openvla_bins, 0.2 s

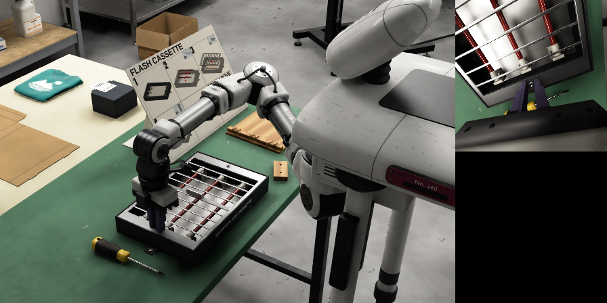R -169 177 1489, 0 84 54, 74 37 -56, 15. Base. Camera 1020, 0 -84 -54

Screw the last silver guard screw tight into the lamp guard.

129 125 126 128 128 128 0 128 128 128
